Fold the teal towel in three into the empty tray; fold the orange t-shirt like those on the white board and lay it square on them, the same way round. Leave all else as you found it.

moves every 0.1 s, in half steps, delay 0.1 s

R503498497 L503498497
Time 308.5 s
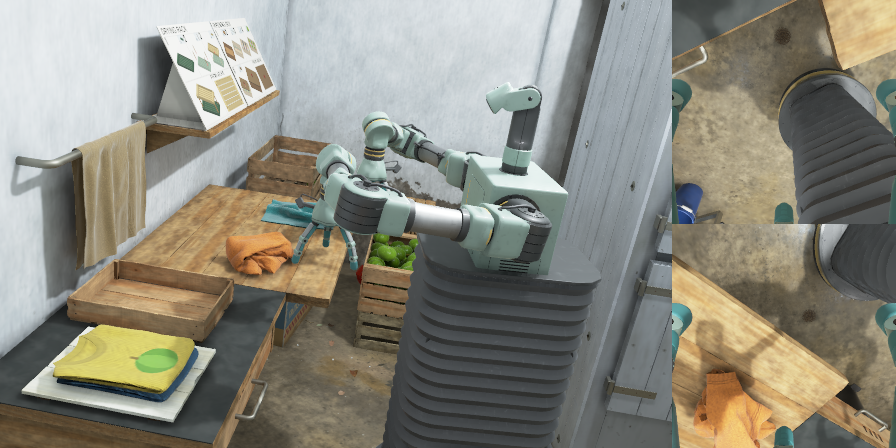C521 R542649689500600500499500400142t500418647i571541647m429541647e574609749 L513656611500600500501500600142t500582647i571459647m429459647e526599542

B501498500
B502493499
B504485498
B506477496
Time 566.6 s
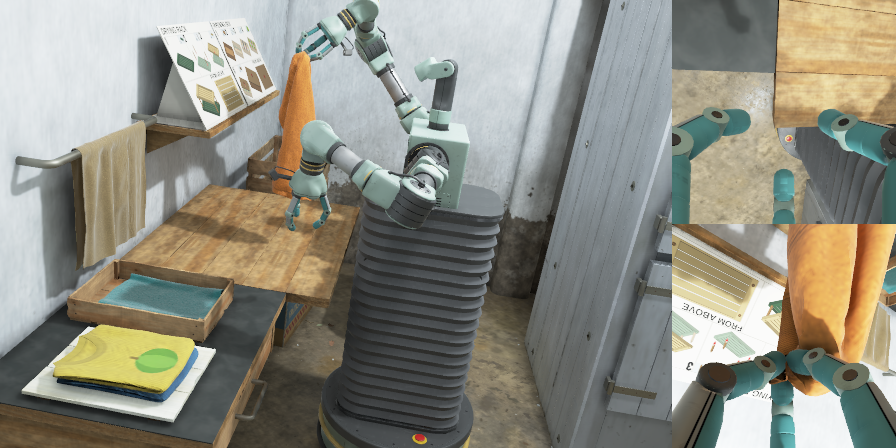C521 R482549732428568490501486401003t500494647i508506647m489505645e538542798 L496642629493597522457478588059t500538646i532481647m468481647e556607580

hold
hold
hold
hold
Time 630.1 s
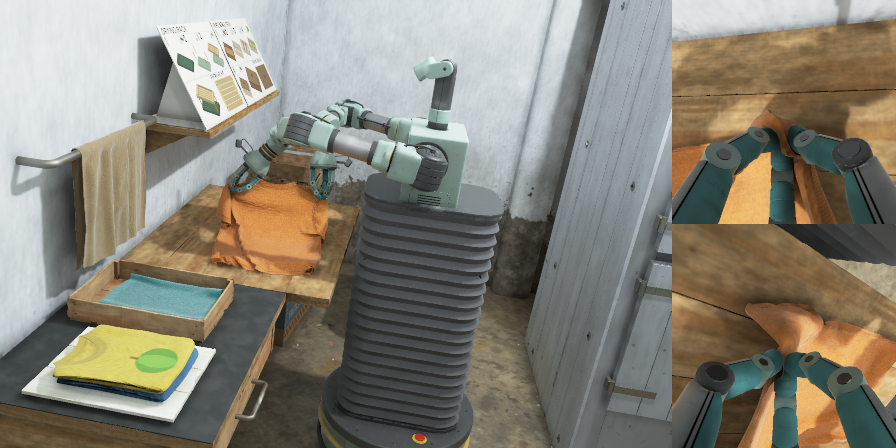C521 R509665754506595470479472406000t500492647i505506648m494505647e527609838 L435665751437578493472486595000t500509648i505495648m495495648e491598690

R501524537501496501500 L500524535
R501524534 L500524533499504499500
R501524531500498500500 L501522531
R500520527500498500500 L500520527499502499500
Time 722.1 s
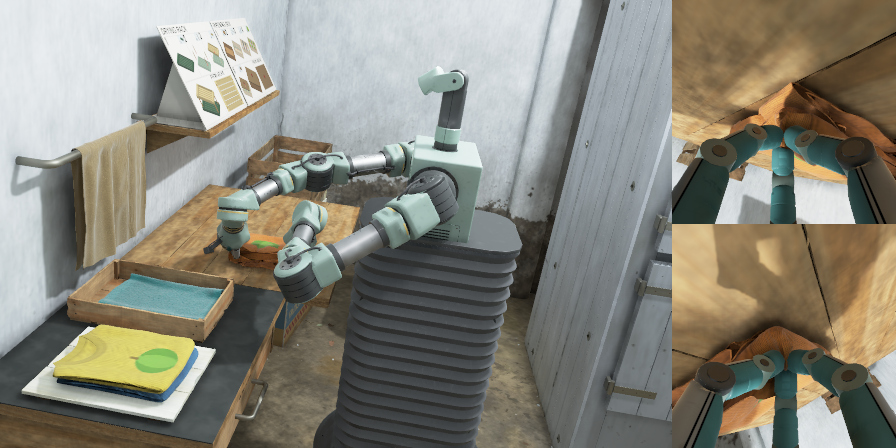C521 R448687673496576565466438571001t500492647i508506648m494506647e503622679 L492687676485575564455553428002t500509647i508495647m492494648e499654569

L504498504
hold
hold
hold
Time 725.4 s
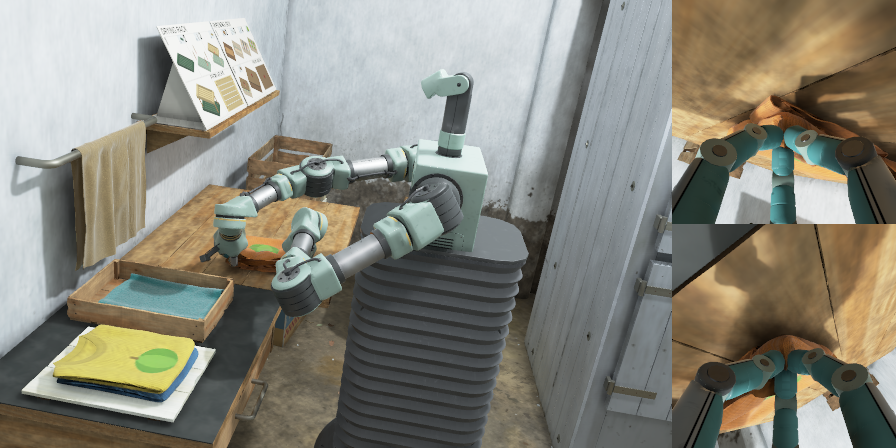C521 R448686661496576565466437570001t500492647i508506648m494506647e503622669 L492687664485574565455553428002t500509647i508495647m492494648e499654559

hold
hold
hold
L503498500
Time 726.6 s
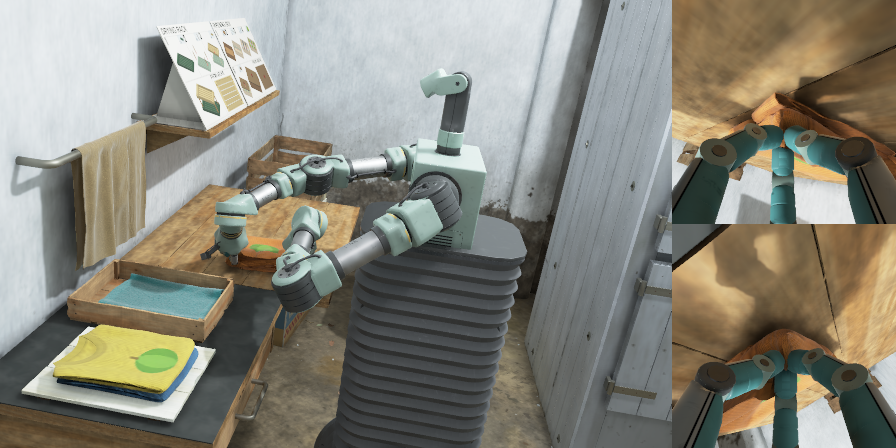C521 R448686663496577564466439571002t500491647i508505647m493505646e503622670 L492687666485575564455552428003t500509646i508496647m492495647e499654560

R506496500494500500500t500476501i522512500m476513501 L501496499496500501500t500525501i522487500m478488500
R506496497494498500500t500480501i520512502 L503496497496498501500i519488502m480489501
R504496499494498500500t500492500i509505501m491505501 L503498497494498500500t500508500i509495501m491495501
R504498499494500500500t500499500 L504498496t500501501i502499501
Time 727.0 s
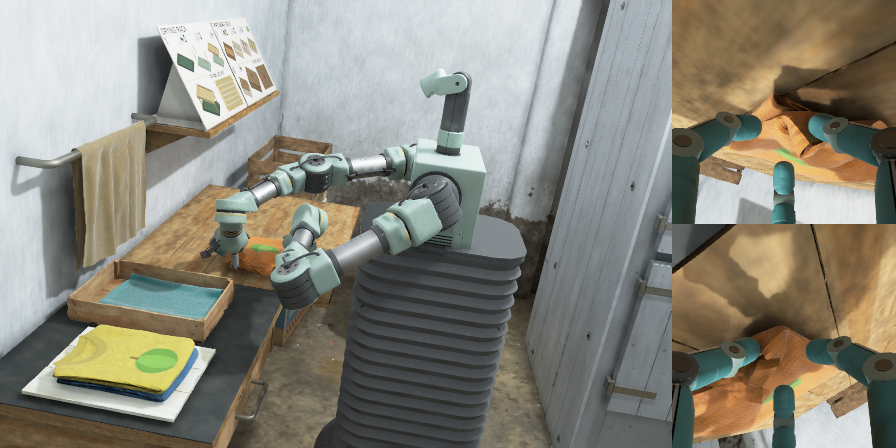C521 R448686662495579561465441573050t500466646i528516646m472516646e502621672 L492687665484577562455550426050t500534646i528484646m472484646e498653560

R504498499494500500500 L503498497496500501500m500500501
R504496496494500500500i499500500m501500500e501494499 L503498494496500501500t500499500
R504496496494500500500 L503496494494500500500
R503494494494500503500 L503496494494500500500
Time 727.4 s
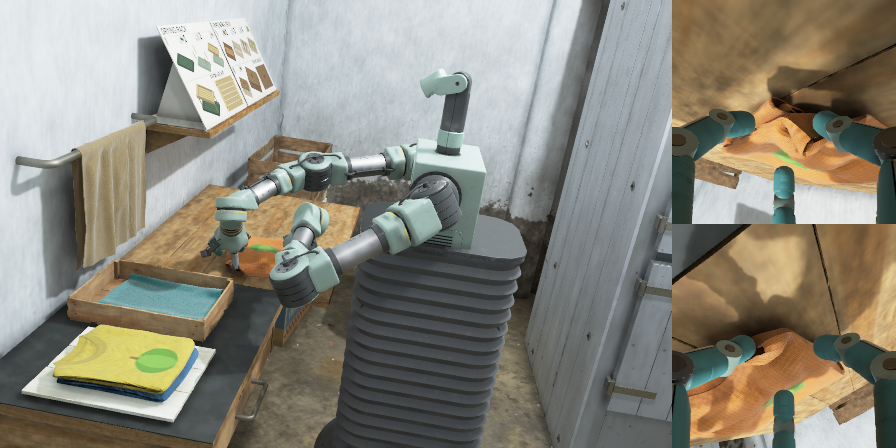C521 R448687661496581559465444575051t500467647i529517647m471517647e501620673 L492687664484579560455548425051t500533647i529483647m471483647e497652560

R503494494493500501500 L503496494494498500500
R503494494490498501500 L503498494493498501500
R505496493489498499500 L503496492492498500500
R503496492490500501500 L503496489490500501500
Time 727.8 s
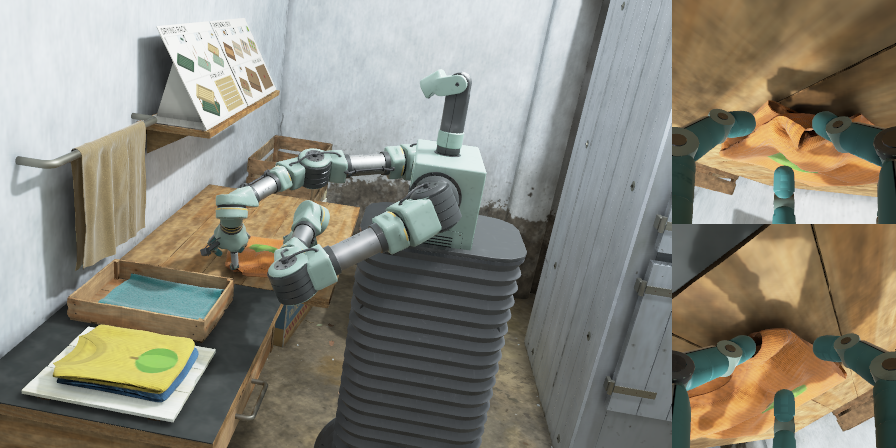C521 R448686660495583556465446577051t500467647i529517647m471517647e501619674 L492687663484580557456546423051t500533647i529483647m471483647e496650561

R501496489490500501500 L505496487489500499500
R501496486489498499500 L506496486489498499500
R501496486489498499500 L506494486489498499500
R502496487489498499500 L506494486490498501500
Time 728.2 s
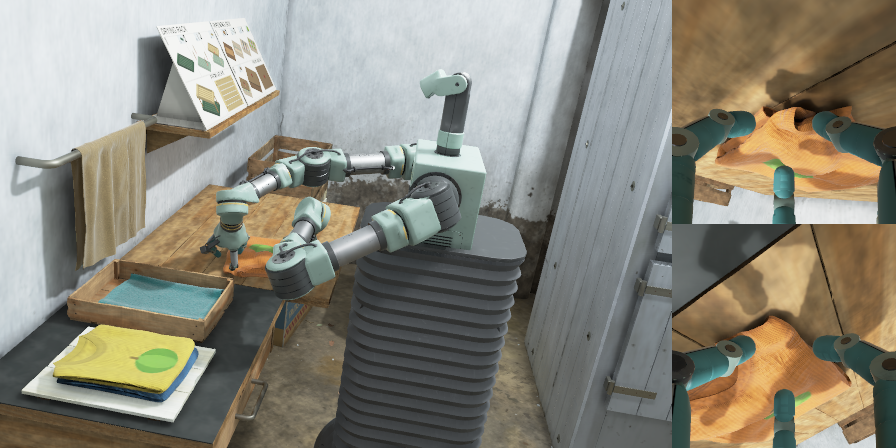C521 R448686658495586550465451580051t500467647i529517647m471517647e500618676 L493687660484584552456541420051t500533647i529484647m471483647e495647561

R501494489489500499500 L505494487490500501500
R502494490489500499500 L506496489490500501500
R500492492489504502500 L505494490489502499500
R499490493488506505500 L507492493487504501500
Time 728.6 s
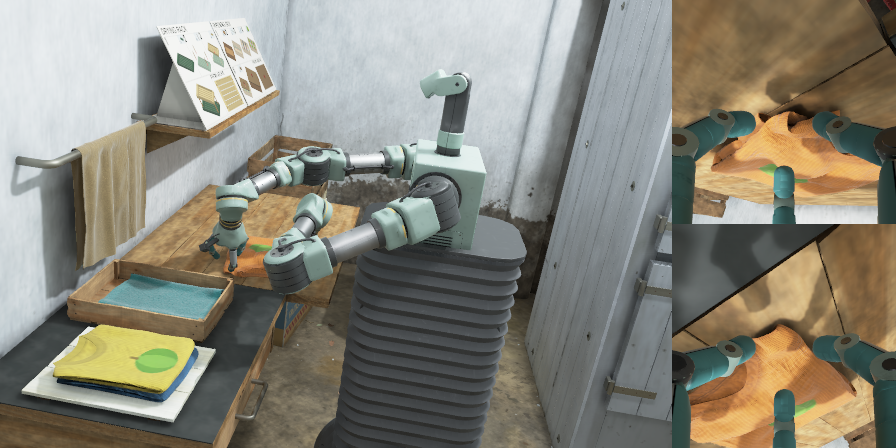C521 R447686655495590544464457583051t500467647i529517647m471517647e500618677 L493686657483587546457536417051t500533647i529484647m471483647e493644562

R497484494488512508500 L509484495487506501500
R496478496490516509500 L512476495486510502500
R496470496490518509500 L513468494486512502500
R493464495488520511500 L512464495486514505500
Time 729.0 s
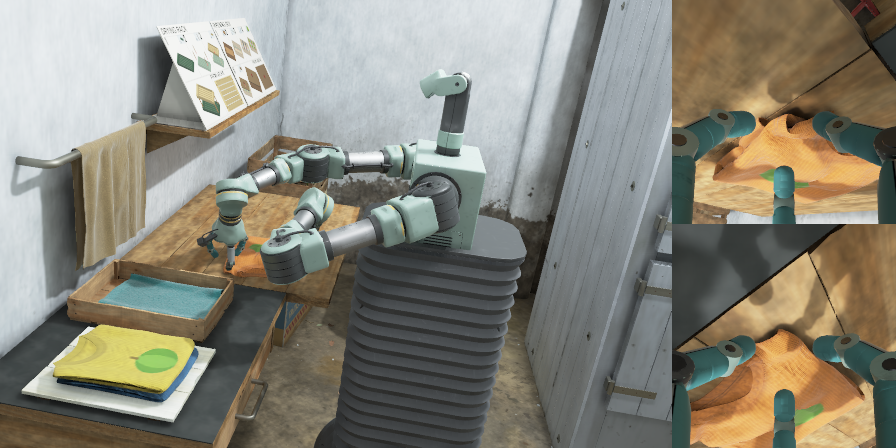C521 R446684653494592538471462588051t500467647i529517647m471517647e499617680 L494685656484590540454529416051t500533647i529484647m471483647e490640564

R494462497488520511500 L513462496487514504500
R496462498488520511500 L511462498487514504500e483446523
R497466500488522511500 L510464499486514502500
R496468501488526511500 L508468503486516502500
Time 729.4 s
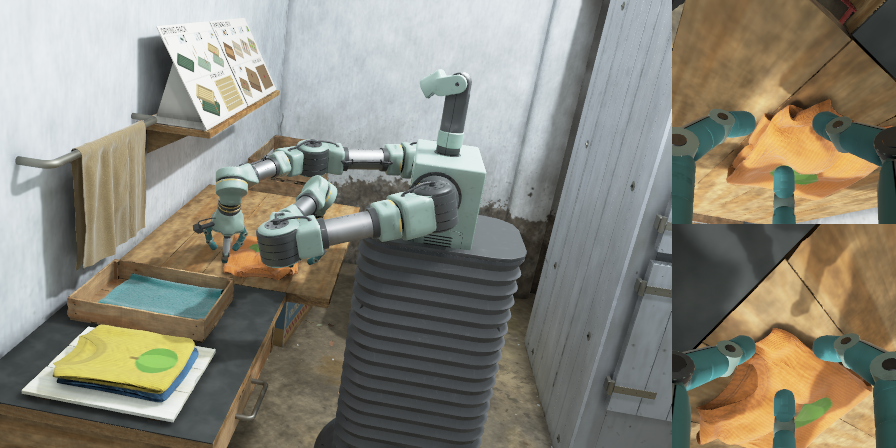C521 R444678652492594532485467593051t500467647i529517647m471517647e499613683 L496678654485593534446521419051t500533647i529484647m471483647e487631568

R496474504487532509500 L508474506486518502500
R497476506487538506500 L507476507486522502500
R498478510485542508500 L508476509487524504500
R498478513485542508500 L507476510487524504500
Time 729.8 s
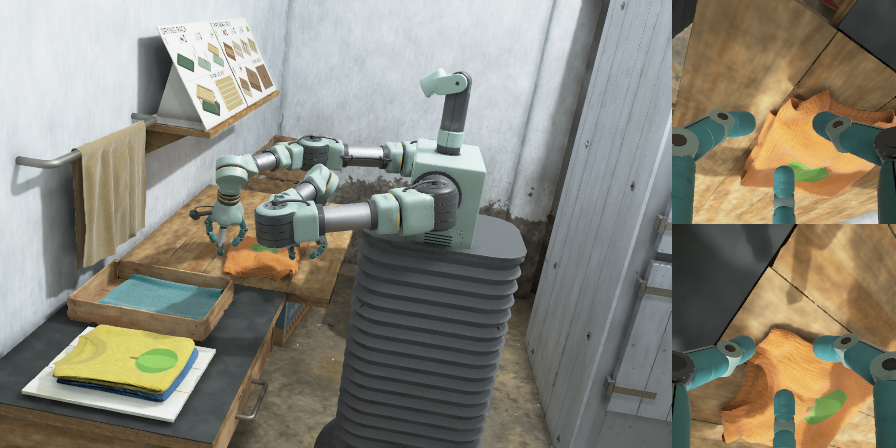C521 R443673652492596526504474596051t500467647i529517647m471517647e498611686 L497674655487595527437513424051t500533647i529484647m471483647e484623573

R498478515485542508500 L506478513486524502500
R499478517487540506500 L506480516486524502500
R501480518487540506500 L506480519486524502500
R499482520488540508500 L506482522487522504500
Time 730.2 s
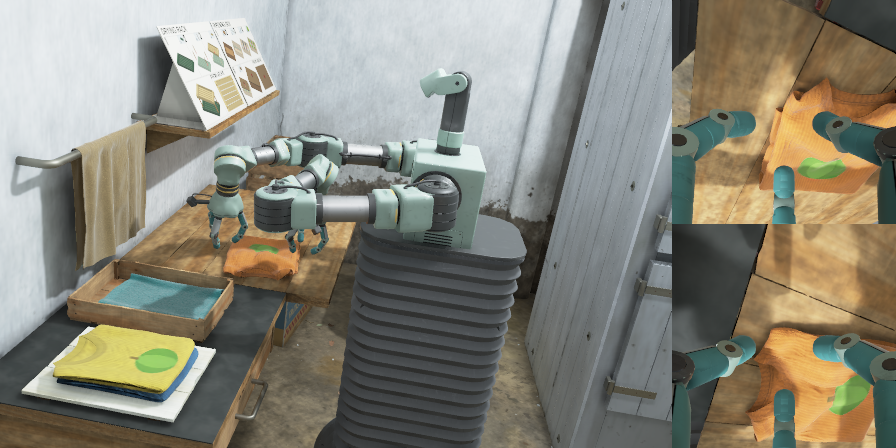C521 R442669654494598519534484593051t500467647i529517647m471517647e498610692 L498670657489597520424505435051t500533647i529484647m471483647e482615580

R499482523488540508500 L506482522489522502500
R500484524488540508500 L505484523489522502500
R500484524487538506500 L505484523487522501500
R502486526487538506500 L505484526487522504500
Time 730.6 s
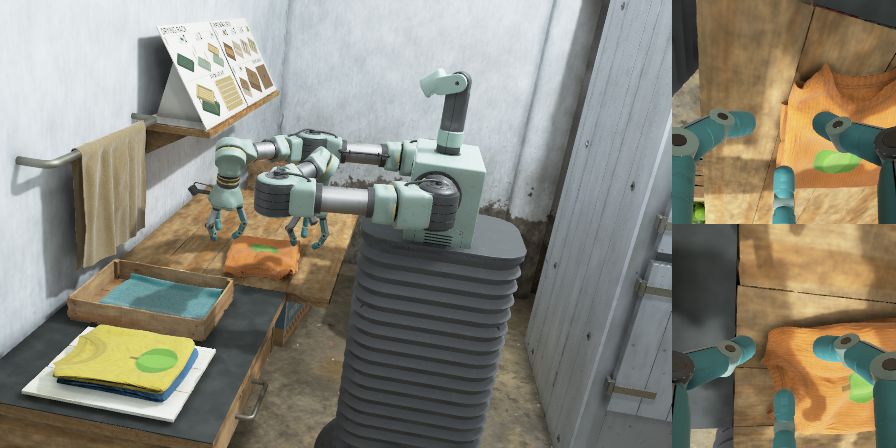C521 R442667658493599513557493582051t500467647i529517647m471517647e497610699 L499667660490599514416499446051t500533647i529484647m471483647e482609588

R502486526487536506500 L503486527489520502500
R503486527488536508500 L504488529489520502500
R502486526490534507500 L504490529489520502500
R502488526490532507500 L505490526489518502500
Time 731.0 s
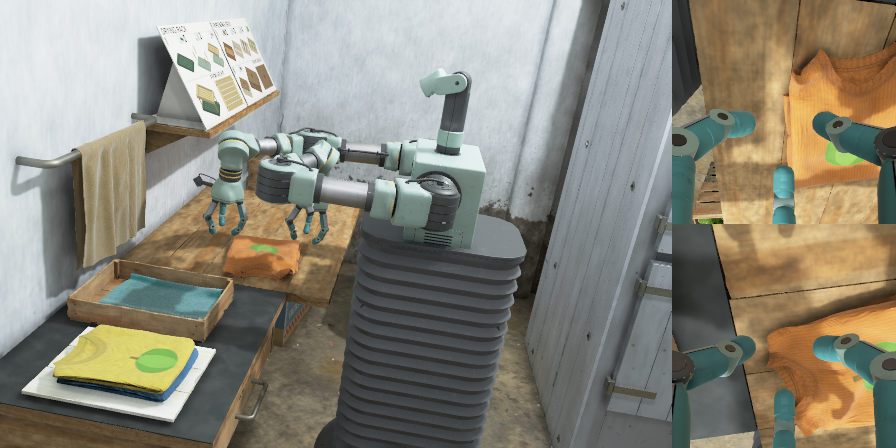C521 R441665662491599507574502567051t500467647i529517647m471517647e498612707 L499665665490599508410495457051t500533647i529484647m471483647e482604596

R502492517493522504500 L504492516493512501500
R502496509
hold
hold
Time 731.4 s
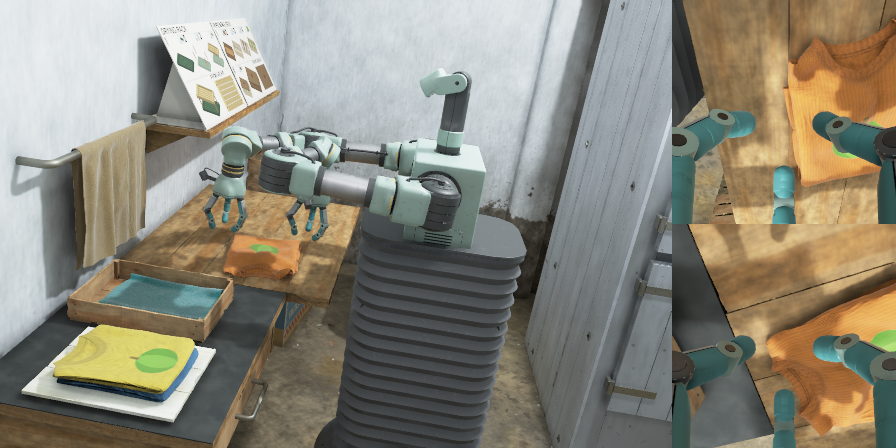C521 R441664665490599504582506557051t500467647i529517647m471517647e498613710 L499664668490599504407492464051t500533647i529484647m471483647e482602600

hold
hold
L501498501
R503498500500498500500t500492500i507504500m493504500 Lt500501500i501499500m499499500
R504498502500492500500t500487500i512506500m488506500 L501498501500502500500
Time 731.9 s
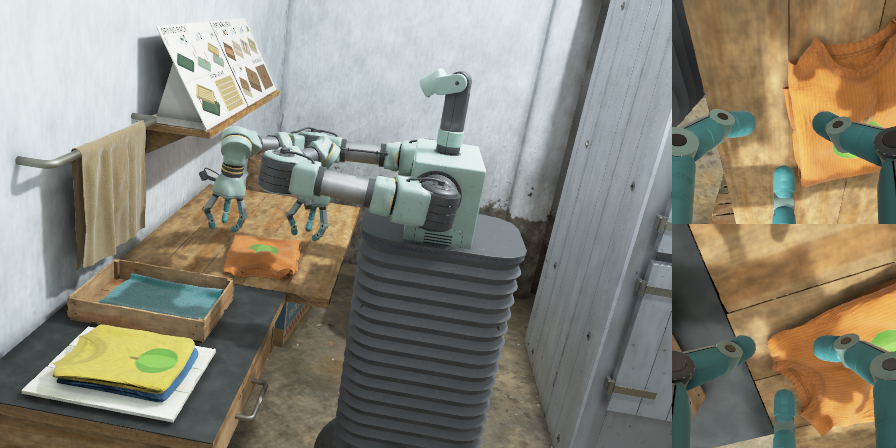C521 R441664665490599505582506557051t500467647i529517647m471517647e498612710 L499664668490599504407492464051t500533647i529483647m471483647e482602600

R504500502501488499500 L503500500t500501500
R506500503501484499500i506503500 L503502500499502501500
R507502502501482499500 L501502501499502501500
R507502502501480499500 L503502503499504501500
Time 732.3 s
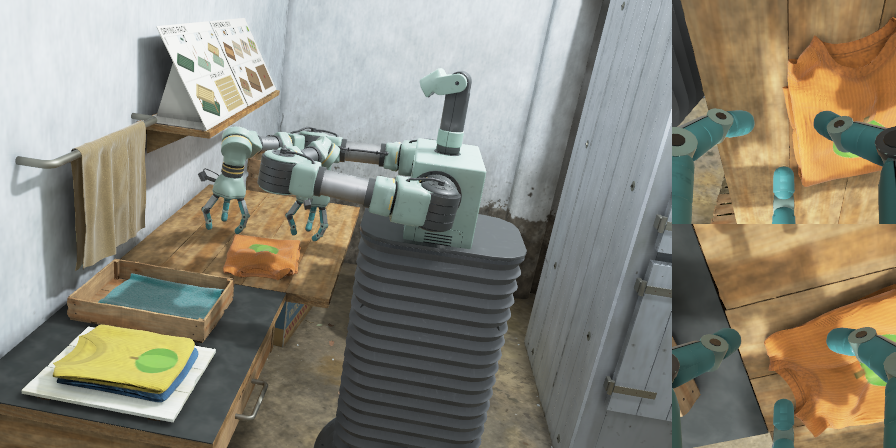C521 R441664665490599504577505564076t500454647i540523647m460523647e498612711 L499665668490599504407492465053t500534647i530483647m470482647e482602600

R506504503503480500500 L503502503
R506502503503478500500 L501504501497504500500
R506502503503476500500 L501504501
R506502503501474499500 L501504501497504500500
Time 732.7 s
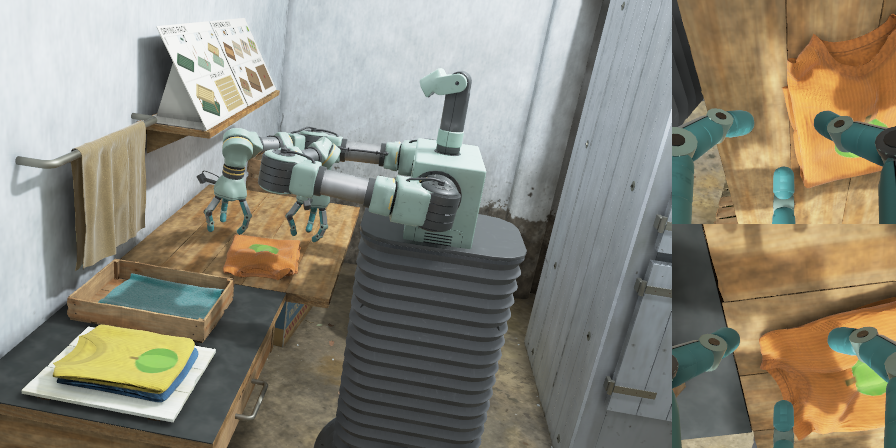C521 R442665665490599505569504572076t500454647i540523647m460523647e498612712 L499665668490599503406492467053t500534647i530483647m470482647e482602601

R507504505501472499500 L501504501
R508506503501472499500 L501504501497504500500
R508506503503470500500 L500504503497504500500
R506506503503470500500 L501506504497506500500
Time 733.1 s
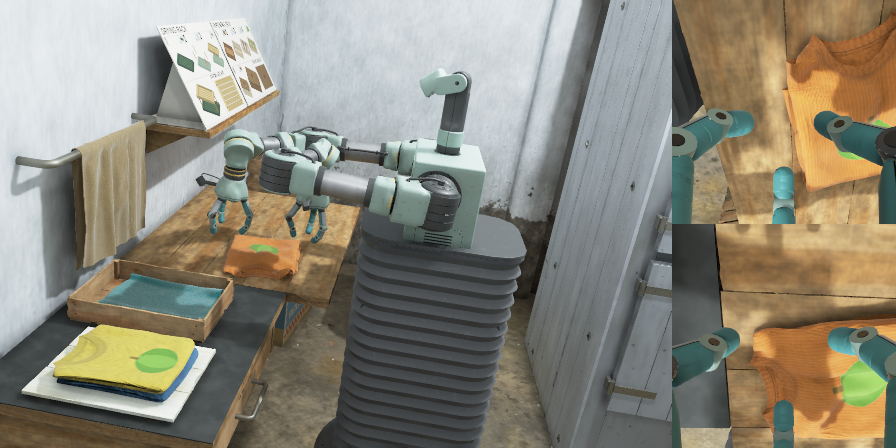C521 R443666666490599504554502584076t500454647i540523647m460523647e499612714 L499667669490600502405491470053t500534647i530483647m470482647e483603602

R507506505501468499500 L501506504
R507506505501468499500 L503508503499506501500
R505506506501468499500 L501508501499506501500
R506506503504466499500 L500508503497506500500
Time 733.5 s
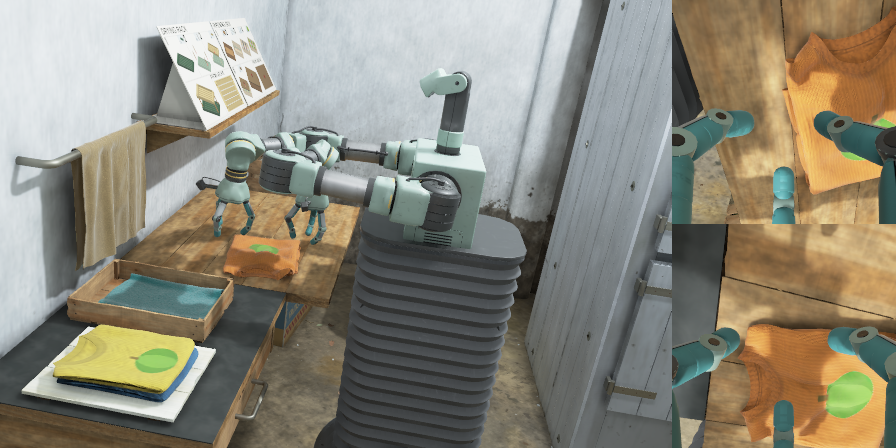C521 R443668667490599503536501593076t500454647i540523647m460523647e499612715 L499668669490600501404491473053t500534647i530483647m470482647e483603603

R506508503504464499500e501508501 L500508503497504500500
R506508503504464499500e501510499 L500508503497504500500
R505510506503464500500 L501508501497506500500
R503504506501464499500 L500506503497506500500
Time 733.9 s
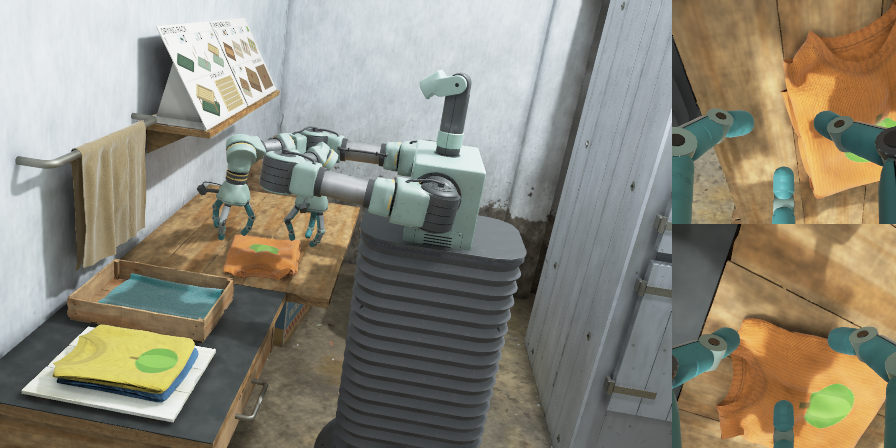C521 R444670668490599503518498598076t500454647i540523647m460523647e499613716 L499671670490600499403490476053t500534647i530483647m470482647e483604604

R505512506501462499500 L500512503497506500500
R505512506503462497500 L500512503497506500500
R503510506504460499500 L500510503499506501500
R503508506503458497500 L501510504499506501500
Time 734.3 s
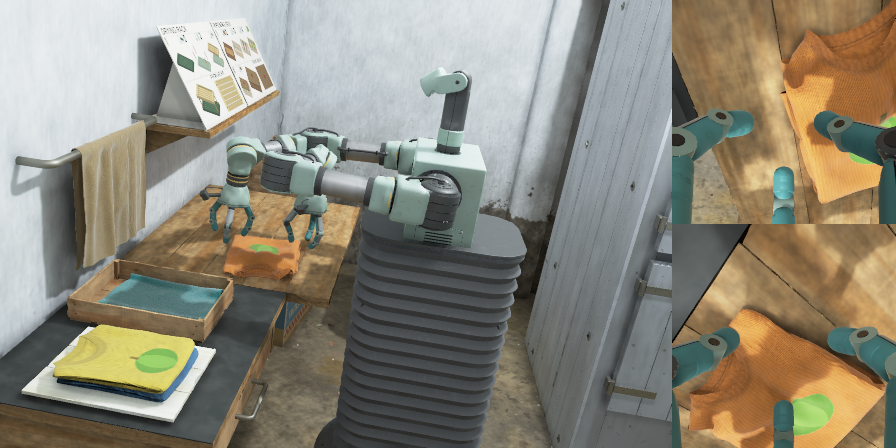C521 R444672669490600502491497600076t500454647i540523647m460523647e500613718 L498672671490600498403490480053t500534647i530483647m470482647e483604606

R501510507500456497500 L500512503500506503500
R502510509499456496500 L500512503500506503500
R502512509499456496500 L497514503500506503500
R501512507500456494500 L497512503500506503500
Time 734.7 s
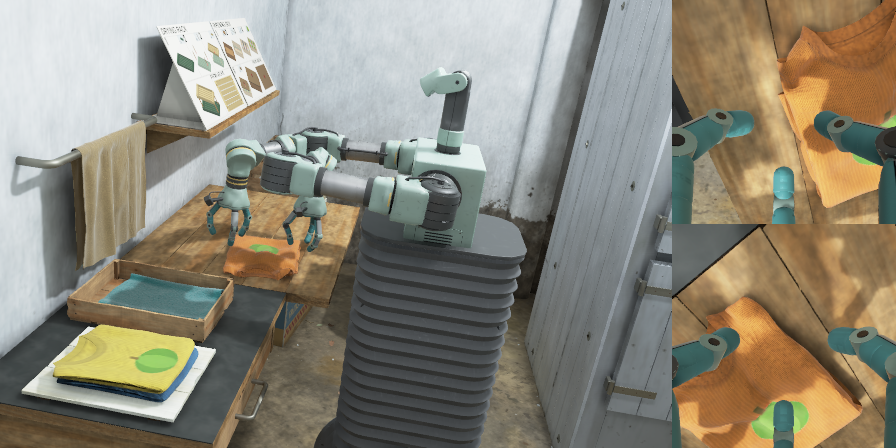C521 R444674670492600501468497595076t500454647i540523647m460523647e500613719 L498675671489599498402489483053t500534647i530483647m470482647e483605607

R502512509500456494500 L496514504500506503500
R502514509500456494500 L497514503500508503500
R502514509499456496500 L497514503500508503500
R502514509499456496500 L497514503501506504500
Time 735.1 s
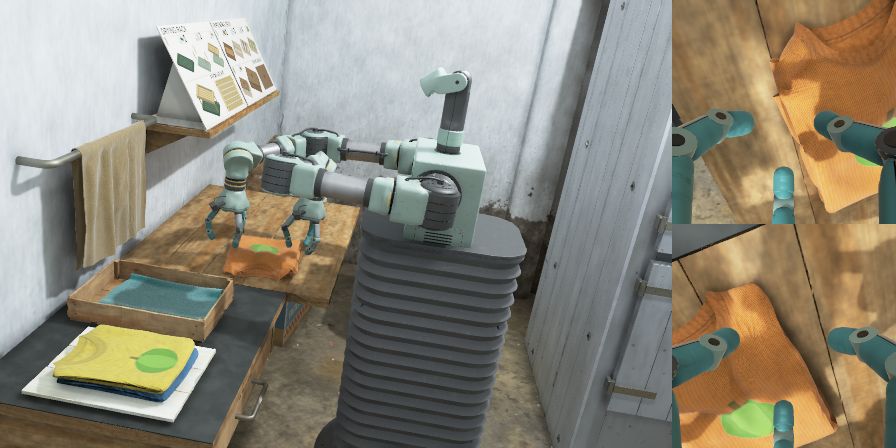C521 R444677672495600499443498582076t500454647i540523647m460523647e500614719 L497678672488599498402487487053t500534647i530483647m470482647e483607608

R502514509499456496500 L496514504501506504500
R501512507500456497500e499514490 L497514503500506503500
R503514506500456497500 L497514503500506503500
R501514504502458496500 L499514501500506503500
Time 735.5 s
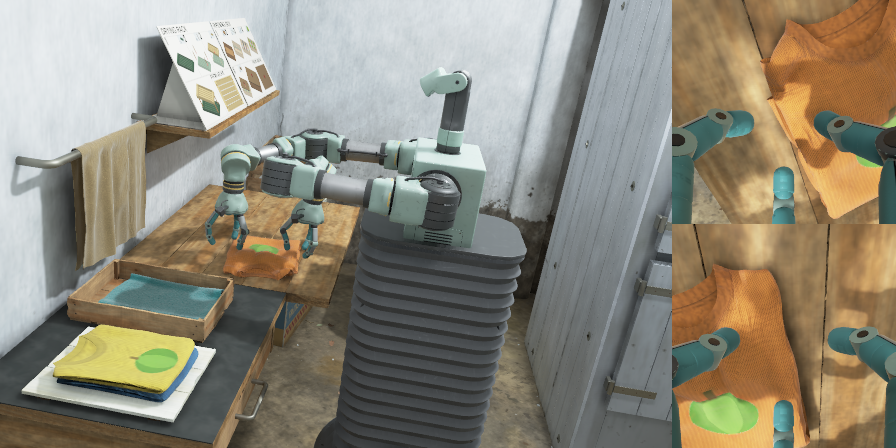C521 R444680673499600497420501561076t500454647i540523647m460523647e500615719 L496681673485599499401485492053t500534647i530483647m470482647e483608609

R503514503500458494500 L499516501500506503500
R503512503500458494500 L500514500500506503500
R503510503499458496500 L500514500500506503500
R503512503500460497500 L500512500500506503500
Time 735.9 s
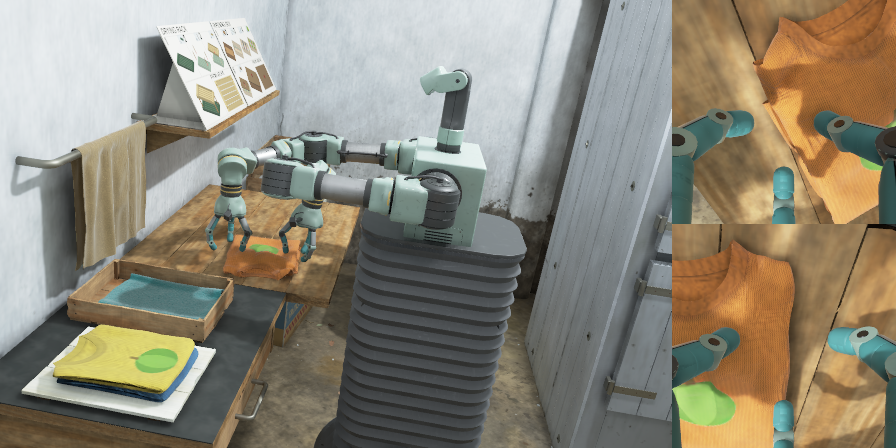C521 R444683674503600497409503541076t500454647i540523647m460523647e500616717 L495684673484599499401484495053t500534647i530483647m470482647e483609609

R501512501500468497500 L500512500500506503500
R503512500500480494500 L501510499
R503512497 L501512499
R503510497499496496500 L503510497
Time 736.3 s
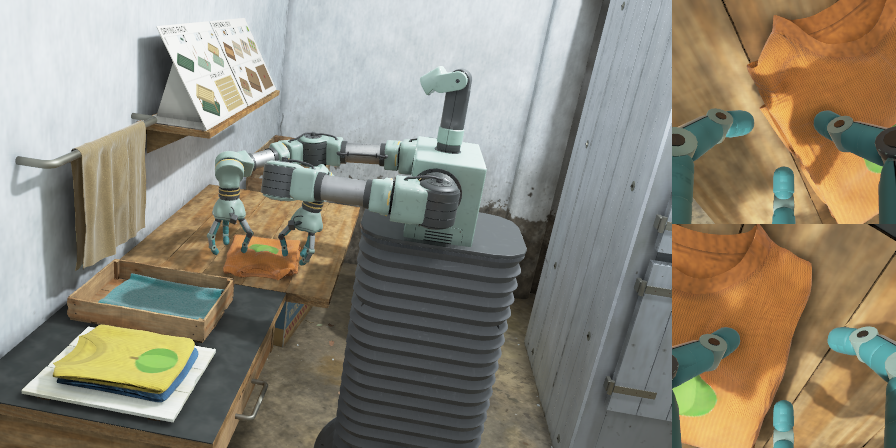C521 R444686675506600498402506521076t500454647i540523647m460523647e499616715 L495686674482598499402482499053t500534647i530483647m470482647e484611610

R504510499499498496500 L501510499
R503508500499498496500 L503510500
R503508500500498494500 L503510500
R501508499 L501508499
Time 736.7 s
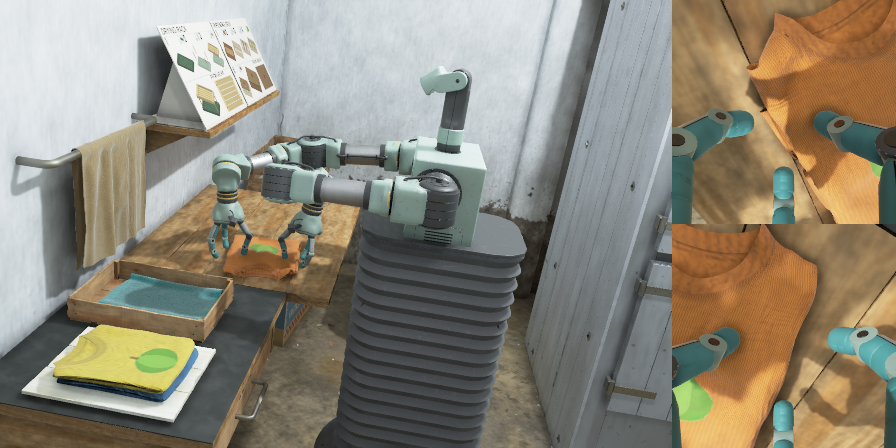C521 R444688675509600497402509518076t500454647i540523647m460523647e499618712 L495689673482598499402482499053t500534647i530483647m470482647e484613610

R504508499500498497500 L501508499
R504508499500498497500 L501508499
R503508500499498496500 L503508500
R503506500499498496500 L501506499
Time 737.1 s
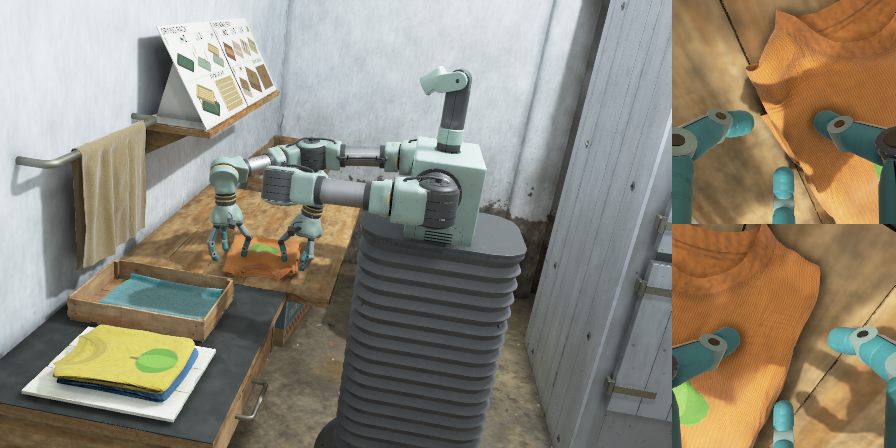C521 R444690674512599497402512517076t500454647i540523647m460523647e499619709 L495691673482598499402482499053t500534647i530483647m470482647e484614610

R504506499 L501506499
R504504499500498497500 L501504499
R504504499500498497500 L501504499
R503502500e494498476 L503504500
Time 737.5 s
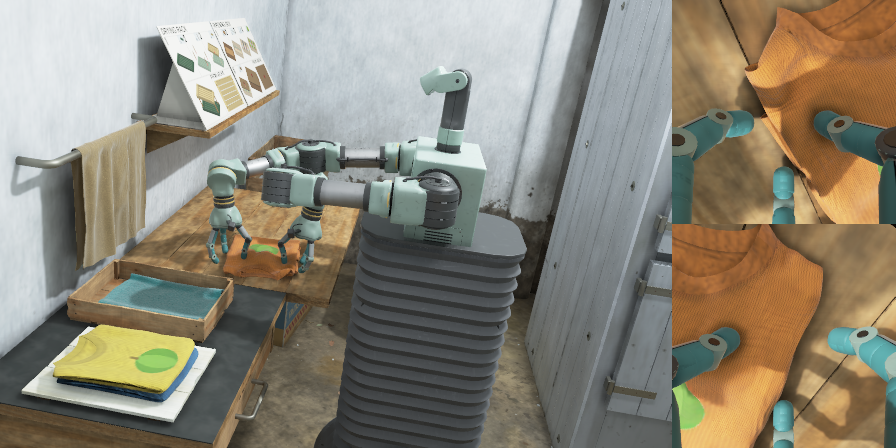C521 R444692674514599497402514516076t500454647i540523647m460523647e498620707 L495692673482598499402482499053t500534647i530483647m470482647e484615610

R504502499e495490480
Re496490484
R503496500500500500500 L501496499
R504498502
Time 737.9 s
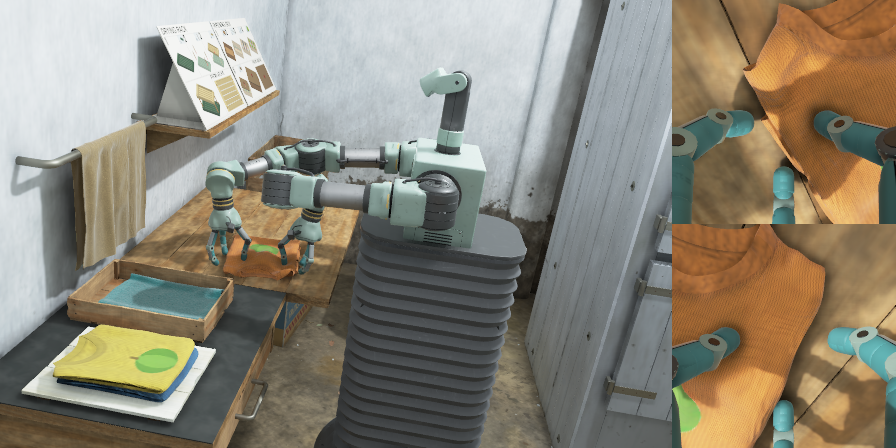C521 R444692674515599497402515515076t500454647i540523647m460523647e498618705 L495693674482598500402482499053t500534647i530483647m470482647e484615610

R506498500
hold
hold
hold
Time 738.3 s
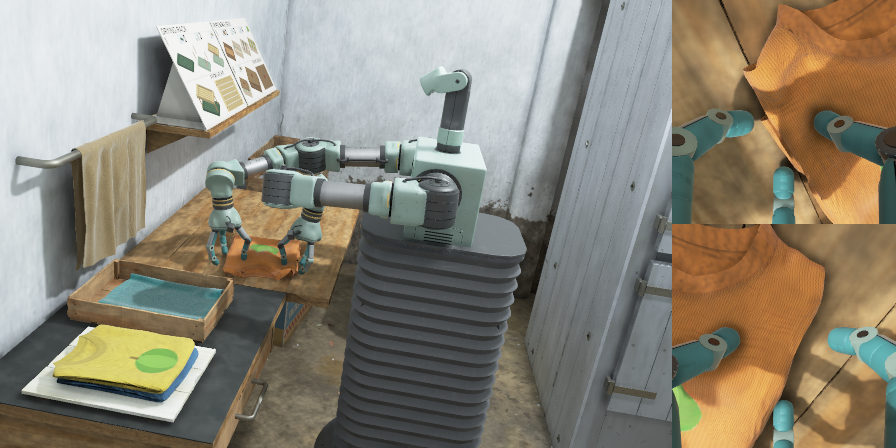C521 R444693674515599497402515515076t500454647i540523647m460523647e498618705 L495693673482598499402482499053t500534647i530483647m470482647e484616610

hold
L500496497
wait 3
R504500499 L503502497
R504504499 L503504497
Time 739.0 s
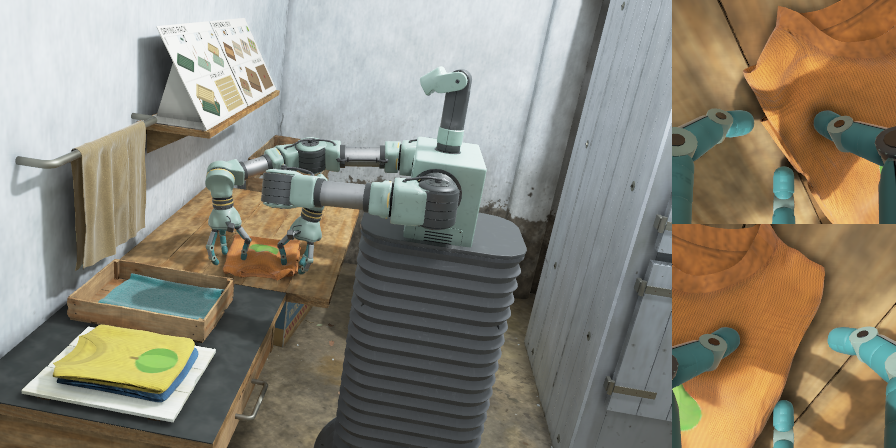C521 R444692674515599497402515515076t500454647i540523647m460523647e498618705 L495693673482598499402482499053t500534647i530483647m470482647e484616610

R504508499e498502480 L503506497
R506506500e498500483 L503506500
R504502502e498500486
Re499506490
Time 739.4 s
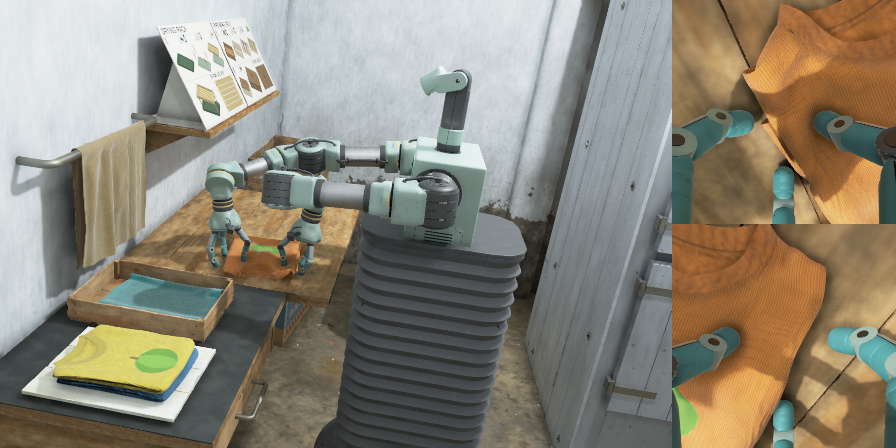C521 R444694674515599497402515515076t500454647i540523647m460523647e498617704 L495694673482598499402482499053t500534647i530483647m470482647e484616610

L501500499
R504496499
Rt500499500
hold
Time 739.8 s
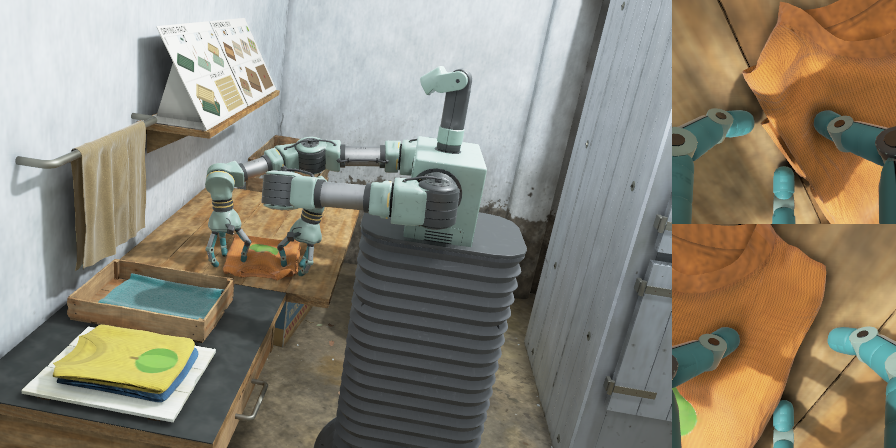C521 R444694675515599497402515515077t500453647i540523647m460523647e498618704 L495694673482598500402482499053t500535647i530483647m470482647e484616610

hold
R504498499
R506500497
hold
Lm500501500
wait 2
Rt500501500
Rt500505500i496498500m505498500 Lt500495500i496503500m504503500
R507498499 L499500499
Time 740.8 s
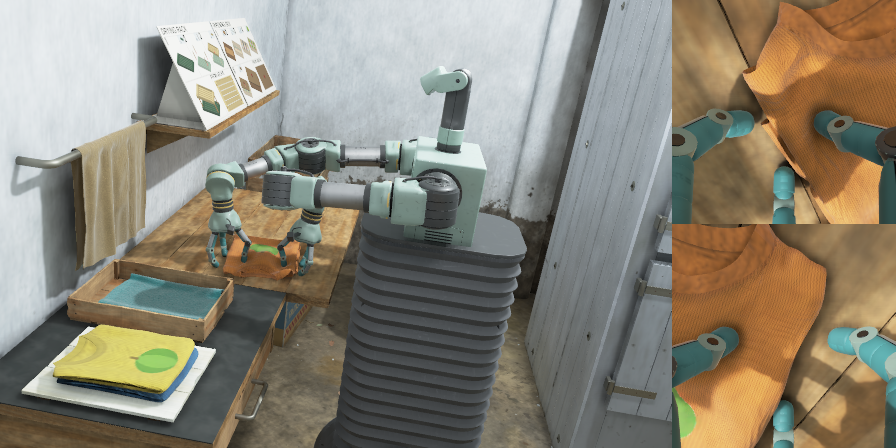C521 R444694674515599497402515515077t500453647i540523647m459523647e498618704 L495694673482598500402482499053t500535647i530483647m470483647e484617610

R510498499t500505500i496498500m505498500 L497500500t500495500i496503500m505502500
R510498499t500505500i495497500m504497500 L496498498t500495500i495502500m505502500
R510498499t500505500m504497500 L496498498t500495500i496502500
R510498499t500505500i495497500m505497500 L496498498t500495500i495502500m504502500
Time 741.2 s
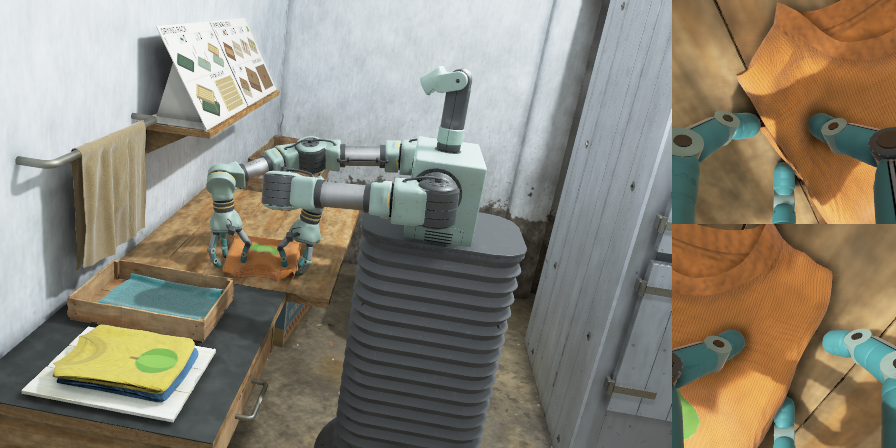C521 R445694674515599497402515515065t500459647i535520647m465520647e498617705 L494695673482598500402482499040t500529647i524486647m476486647e484616609

R510496499t500505500i495497500m505497500 L497498500t500494500i496503500m504503500
R510496499t500505500i495497500m505497500 L497498500t500494500i496503500m504503500
R510498499t500505500i495497500m505497500 L496498498t500494500i496503500m504503500
R511498498t500506500i495497500m505497500 L496500498t500493499i495503500m505503500
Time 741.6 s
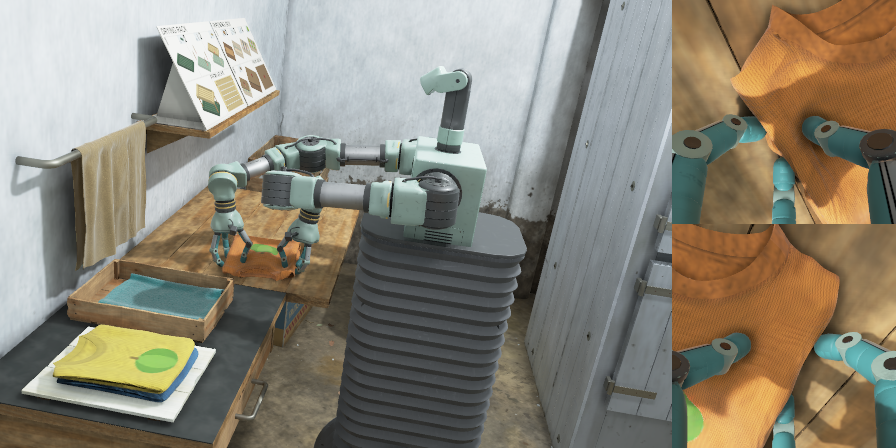C521 R446694674515599497402515515053t500464647i529517647m471517647e498617707 L493694673482598499402482499030t500523647i519489647m480489647e484616609

R510498499t500506500i495497500m505497500 L496500498t500493499i495503500m505503500
R510498499t500506500i495497500m505497500 L497500500t500493499i495503500m505503500
R510498499t500506500i495497500m505497500 L497500500t500494500i495503500m505503500
R510498499t500506500i495497500m505497500 L497500500t500500499i495503499m505503499
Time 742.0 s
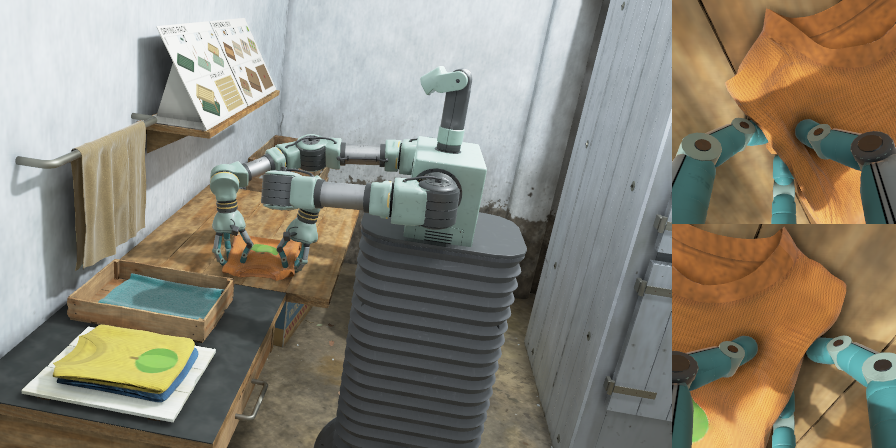C521 R447694674515599497402515515042t500469647i524514647m475514647e498616708 L492694673482598499402482499020t500518647i515492647m484491647e484616609

Rt500507500i495497500m505497500 L496500498i495503499m506504499
R509500498t500507499i495497499m505497499 L496500498t500501499i495503499m506504499
R509500498t500507499i495497500m505497500 L494500500i495503500
R510500499t500507499i495497500m505497500 L494500500i495503500m506504499
